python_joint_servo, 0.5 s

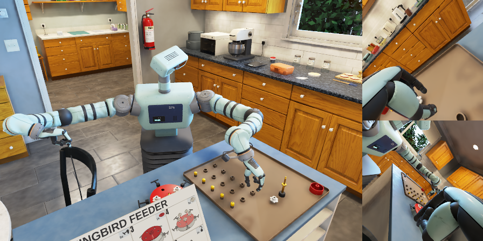R joints 57 83 -15 66 -87 135 56, 480 -411 201, 0 43 -90, -1 90 43, 0, tips 18 37 67, 15 40 105, 5 37 63. L joints 87 61 -58 81 88 -112 116, 670 316 90, 1 0 -100, -72 -69 0, 14, tips 13 -20 104, 13 -59 105, 6 -36 62. Torso joints 157. Base. Camera 1383 -22 752, -89 8 -45, 9 100 -1
right.servo_j([0.993, 1.451, -0.260, 1.143, -1.520, 2.361, 0.980])
right.gripper.move(0.000)
right.move_thumb(0.018, 0.037, 0.067)
right.move_index(0.015, 0.040, 0.105)
right.move_middle(0.005, 0.037, 0.063)
left.servo_j([1.525, 1.062, -1.004, 1.418, 1.538, -1.962, 2.026])
left.gripper.move(0.014)
left.move_thumb(0.013, -0.020, 0.104)
left.move_index(0.013, -0.059, 0.105)
left.move_middle(0.006, -0.036, 0.062)
torso.move(0.157)
base.move(0.000, 0.000, 0.000)

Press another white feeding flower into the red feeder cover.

right.servo_j([0.994, 1.450, -0.261, 1.142, -1.520, 2.362, 0.979])
left.servo_j([1.486, 1.107, -1.048, 1.219, 1.503, -1.911, 2.062])
left.gripper.move(0.015)
left.move_thumb(0.013, -0.021, 0.104)
